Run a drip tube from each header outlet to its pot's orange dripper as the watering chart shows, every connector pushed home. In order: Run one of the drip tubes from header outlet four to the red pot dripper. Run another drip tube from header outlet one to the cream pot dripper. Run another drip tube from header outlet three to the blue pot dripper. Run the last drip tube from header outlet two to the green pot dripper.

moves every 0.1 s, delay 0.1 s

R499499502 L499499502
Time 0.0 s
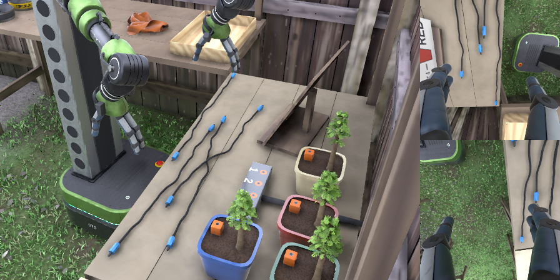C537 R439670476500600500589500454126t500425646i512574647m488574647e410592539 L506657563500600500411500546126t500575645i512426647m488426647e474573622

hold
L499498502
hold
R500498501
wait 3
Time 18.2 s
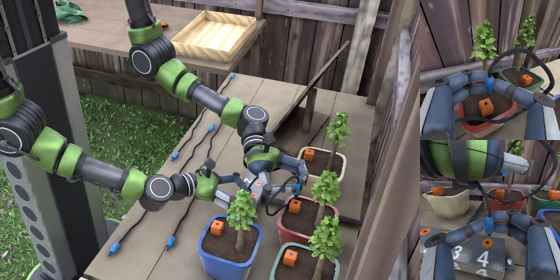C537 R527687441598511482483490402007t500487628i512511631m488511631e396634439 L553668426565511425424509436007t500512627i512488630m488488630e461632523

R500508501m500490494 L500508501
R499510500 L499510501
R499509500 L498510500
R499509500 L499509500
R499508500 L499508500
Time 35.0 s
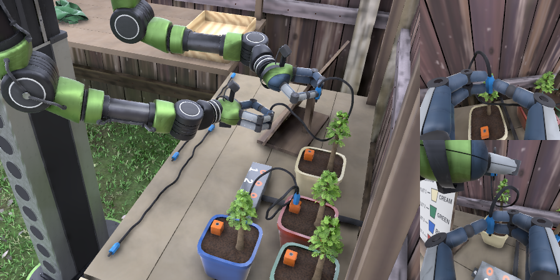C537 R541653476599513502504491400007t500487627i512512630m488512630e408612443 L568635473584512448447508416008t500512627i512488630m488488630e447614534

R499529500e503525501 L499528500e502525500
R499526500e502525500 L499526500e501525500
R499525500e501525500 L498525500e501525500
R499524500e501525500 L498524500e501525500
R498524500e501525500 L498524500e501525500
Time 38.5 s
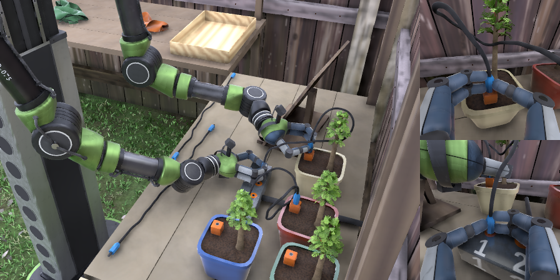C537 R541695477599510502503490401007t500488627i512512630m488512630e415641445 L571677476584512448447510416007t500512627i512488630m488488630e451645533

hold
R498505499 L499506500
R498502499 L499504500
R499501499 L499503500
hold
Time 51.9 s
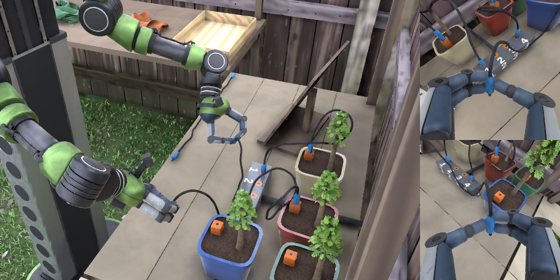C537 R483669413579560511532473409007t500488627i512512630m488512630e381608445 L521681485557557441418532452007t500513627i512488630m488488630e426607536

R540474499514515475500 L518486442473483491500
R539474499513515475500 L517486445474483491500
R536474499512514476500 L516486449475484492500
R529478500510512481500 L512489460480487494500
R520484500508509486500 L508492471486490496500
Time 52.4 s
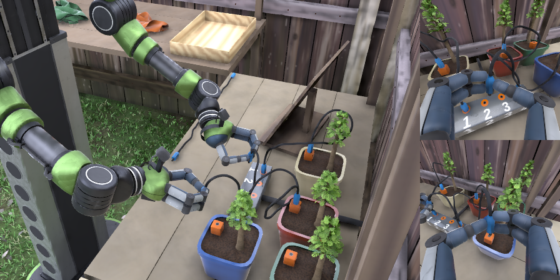C537 R503655412597522497500488401007t500488627i512512630m488512630e383608442 L530673458580520444441513421007t500513627i512488630m488488630e437608538

R511491501 L504495484492494497500
R504495501502502496500t500510494i500491495m500491495
Rt500507497i500493497m500493497
L499499500
L499499500500501500500
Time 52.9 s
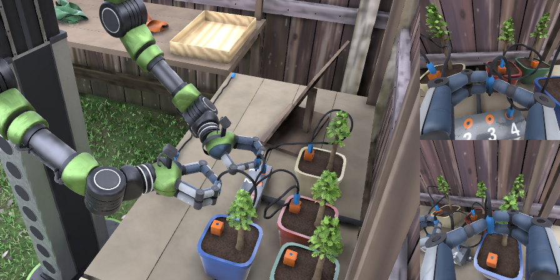C537 R507652412599514492493494400008t500488628i512512631m488512630e384608441 L532671452585513448447507416007t500513627i512488630m488488630e441608536

Rt500508496i500493496
hold
hold
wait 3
R498499502
hold
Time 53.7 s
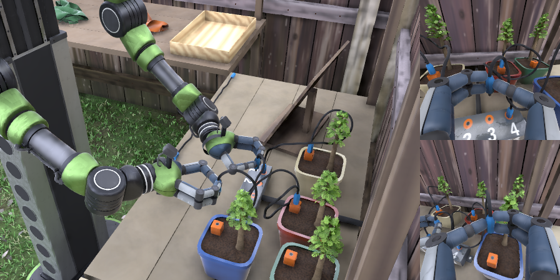C537 R507652412599513492493494400008t500488628i512512631m488512631e384608441 L532671452584513447446507416007t500512627i512488630m488488630e441608536

R499499501 L499499501
hold
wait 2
R499501501 L499501500
R499507501e500508500 L499508500e501508500
R499516501e500517500 L499517500e500517500
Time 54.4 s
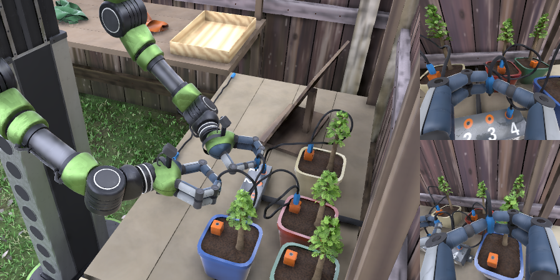C537 R507652412599513492493494400008t500488628i512512631m488512631e384608441 L532671452584513447446507416007t500512627i512488630m488488630e441608536

R499525500e501524499 L499525501e501524499
R499529500e502525499 L499529501e503526498
R499529500e502525498 L499529501e503525498
R499525500e501525500 L499525500e501525499
R499517501e498524501 L499517500e496523503
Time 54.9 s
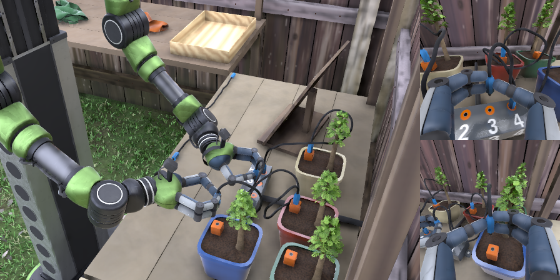C537 R507663412599513492493494400008t500488628i512512631m488512631e385617441 L532682452584513447446507416007t500512627i512488630m488488630e442617536

hold
R499501501
hold
hold
hold
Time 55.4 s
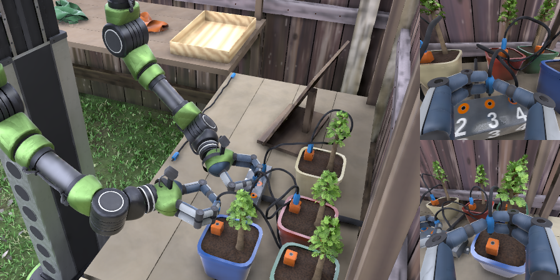C537 R507667412599513492493494400008t500488628i512512631m488512631e384623441 L532686452584513447446507416007t500512627i512488630m488488630e440623536

hold
R500505499499500499500t500509495i500492495m500491495 L500504500500500499500t500488492i500511494m500511494
R500510497498500498500t500510494i500491495 L499508500500500498500t500487491i500512493m500512493
R500513497m500490495 L499512500500500498500t500486491m500513493
R500513499 L499512500
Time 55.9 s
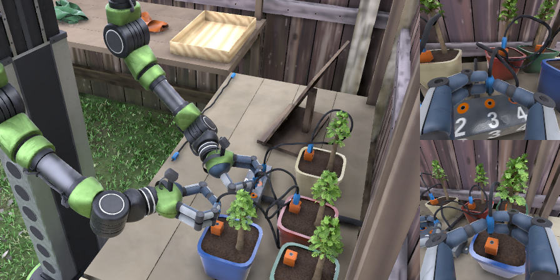C537 R507669411599512492493493401007t500488628i512512631m488512631e386623440 L532688452584512447446508416007t500512627i512488630m488488630e443623535

R500511500t500510494 L500510500500500499500
R500509501 L500509500
R499508501 L499508501
R499508501 L499508501
R499508501 L499508500
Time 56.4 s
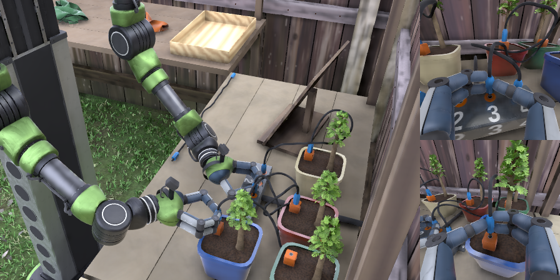C537 R507673411599512492493492401007t500488628i512512631m488512631e388623439 L532692452584511447447509416007t500512626i512488630m488488630e446623533

R499509500 L499509500
R499510500t500511494i500490495 L500510500
R500510500t500512493i500489494m500489494 L500510500
R500510500t500514491i500487493m500487493 L500511501
R500511500t500515490i500487492m500487492 L500511501
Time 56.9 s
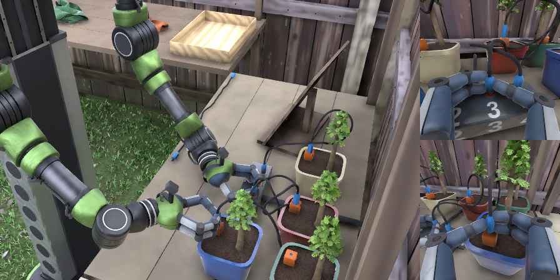C537 R507676411599511492493492401007t500488627i512512631m488512631e390623437 L532695452584510447446509416007t500512626i512488630m488488630e450623530

hold
R500506500t500514491
R499503500 L500504501
R499501500 L500501501
R500500500
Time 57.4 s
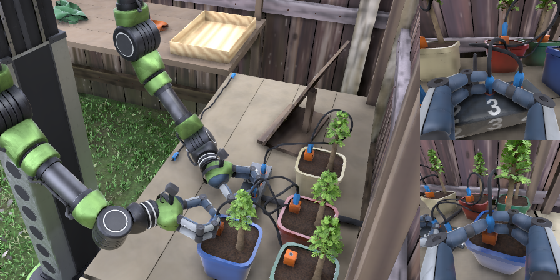C537 R507677411599511492493492401007t500488627i512512630m488512630e390623438 L532696452584510447446509416007t500512626i512488630m488488630e449623530

hold
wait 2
R499500500 L500500500
R499499500i500487493m500487493 Lt500487492
Rt500509494i500492495m500492495 Lt500492496i500508496m500508496
Rt500499499i500500498m500500498 Lt500501500i500499499m500500499
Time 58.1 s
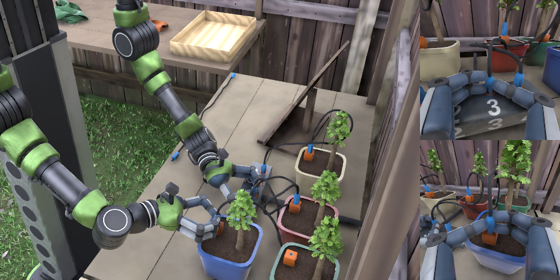C537 R507677411599512492493492401007t500488627i512512630m488512630e389623438 L532696452584511447447509416007t500512626i512488630m488488630e449623530

Rt500492502i500506500m500506500 Lt500507503i500494501m500494501
Rt500492502i500507500m500507500 Lt500508503i500493500m500493500
Rt500492503i500507501m500507501 Lt500508504i500493501m500493501
Rt500496502i500503501m500504501 Lt500504501i500496500m500494500
Rt500499500i500501500m500501500 L499499501t500501500i500499500
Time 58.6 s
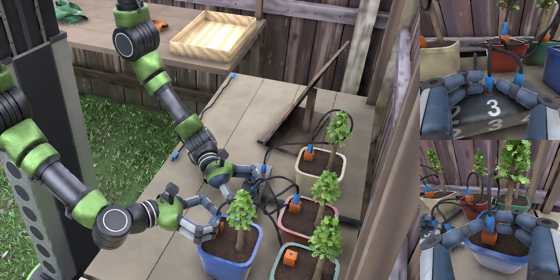C537 R507677411599512492493492401022t500480629i512519631m488519631e389623438 L532696452584511447447509416022t500520630i512481631m488481630e449623530

R498499501t500501500 L498499502m500497500
R493498501 L493498505
R486497502t500499500i500502500m500501500 L488497508t500502500i500499500
R479496502t500498500 L481495511m500501500
R475494503 L479493513
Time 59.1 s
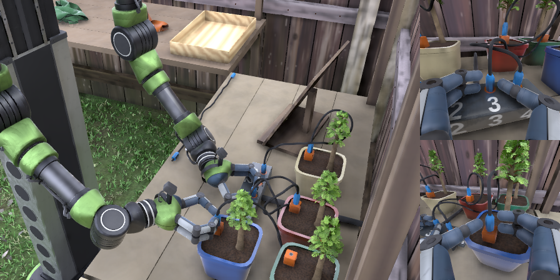C537 R504676411599512492493492401023t500479630i512520631m488520631e386623440 L530695454584511448447509416025t500521630i512480631m488478630e445623533

R477493503m500501500 L480493512i500499500
R483493502 L486493509
R491496501 L492495505
hold
hold
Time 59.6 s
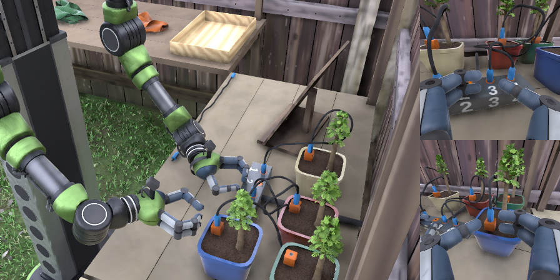C537 R497674412599512492493492401026t500478630i512521631m488521631e381623444 L523693458584511447447509416026t500522630i512479631m488479630e438623538

hold
hold
R498500505500499501500 L500498504501500499500
R497502510499497503500 L501496509502501498500
R497506520498495506500 L503492516504503496500
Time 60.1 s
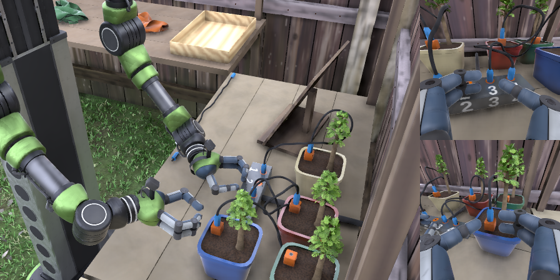C537 R497674413599513493494492400026t500478630i512521631m488521631e380623444 L523692458584511447447510416026t500522630i512479631m488479630e437623539

R497508529498492508500 L505488522507504494500
R497510536497490510500 L507485526510506492500
R497510539497488512500 L507484528513507490500
R497511541497486513500 L508486529516508489500
R498511542497485514500 L508488530518509489500
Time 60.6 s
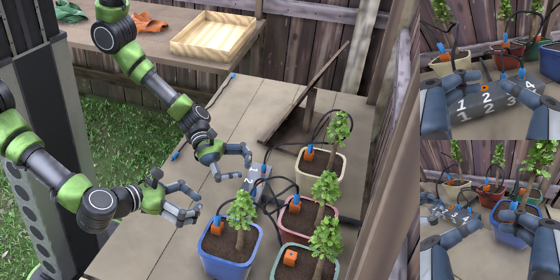C537 R496679427596526505509488401026t500478630i512521631m488521631e377623445 L526687468581509442442527423026t500522630i512479631m488479630e429622540

R498511542497484515500 L510491532520510490500
R499511542496484516500 L511495536523511490500
R499511543496483517500 L512500541526511492500
R499511544495483518500 L512503548528511493500
R497511545494483519500 L513507556530511496500
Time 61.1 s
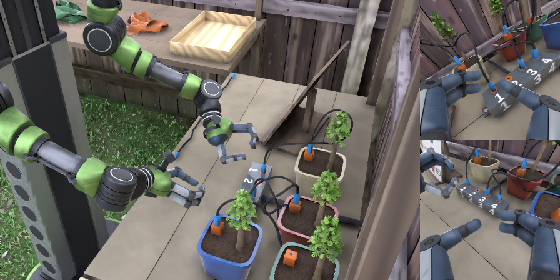C537 R495684446583549525535488407026t500478630i512521631m488521631e380623442 L530684484572519433437558448026t500522630i512479631m488479630e426622535

R496511545492482520500 L513510565531511498500
R495510544491483521500 L512511574532510502500
R494509542489483521500 L510511581532509504500
R493507540488484520500 L507510586531507507500
R492505537488485519500 L505509588529506510500
